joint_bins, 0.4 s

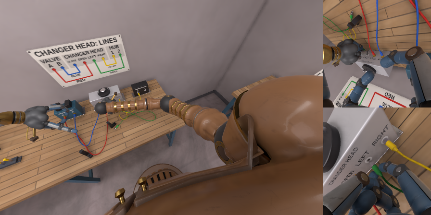R joints 8 53 -83 81 9 -83 -99, 802 108 53, 68 -9 -73, -72 10 -68, 0, tips 0 28 137, 17 2 182, 0 -24 92, -9 0 177. L joints 77 85 -100 104 111 -53 -49, 678 358 212, 26 -56 -79, -33 71 -62, 26, tips 0 23 163, 146 0 157, 0 -23 163, -146 0 158. Torso joints 393. Base. Camera 103 -28 807, 52 -26 -81, -44 -90 0

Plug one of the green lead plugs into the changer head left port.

127 129 129 126 129 129 127 0 128 128 128 128 128 128 128 128 128 128 128 128 128 128 128 128 128 128 128 34 128 128 128 128 128 128 128 128 128 128 128 128 128 128 128 128
